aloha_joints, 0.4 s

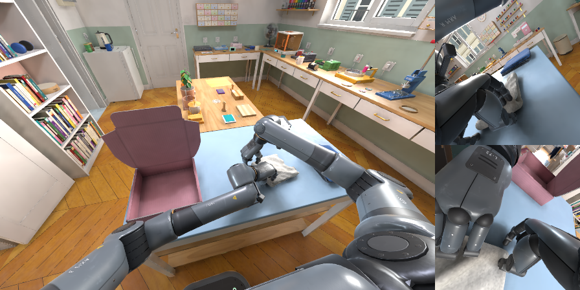R joints 30 60 -30 99 83 -83 -58, 534 -302 25, 0 -29 -96, 1 96 -29, 16, tips 17 24 123, 26 69 125, 6 44 75, -13 40 67. L joints 43 0 -71 84 22 -39 23, 426 -324 30, 10 -33 -94, -33 88 -35, 26, tips 17 -25 124, 25 -68 125, 6 -68 125, -15 -69 121. Torso joints 579. Base. Head -14 43. Camera 131 -21 580, 71 -18 -68, -25 -97 0
[0.756, -0.006, -1.238, 1.474, 0.385, -0.680, 0.405, 0.27, 0.017, -0.025, 0.124, 0.025, -0.068, 0.125, 0.006, -0.068, 0.125, -0.015, -0.069, 0.121, 0.515, 1.041, -0.531, 1.729, 1.448, -1.453, -1.016, 0.16, 0.017, 0.024, 0.123, 0.026, 0.069, 0.125, 0.006, 0.044, 0.075, -0.013, 0.040, 0.067, 0.579, 0.000, 0.000, 0.000, -0.250, 0.750]

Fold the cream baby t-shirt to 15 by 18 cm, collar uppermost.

[0.757, -0.023, -1.242, 1.446, 0.381, -0.668, 0.405, 0.11, 0.017, -0.033, 0.124, 0.024, -0.058, 0.125, 0.006, -0.058, 0.125, -0.013, -0.060, 0.121, 0.508, 1.044, -0.528, 1.720, 1.450, -1.448, -1.030, 0.07, 0.017, 0.030, 0.123, 0.025, 0.063, 0.125, 0.006, 0.044, 0.074, -0.013, 0.040, 0.067, 0.579, 0.000, 0.000, 0.000, -0.248, 0.749]
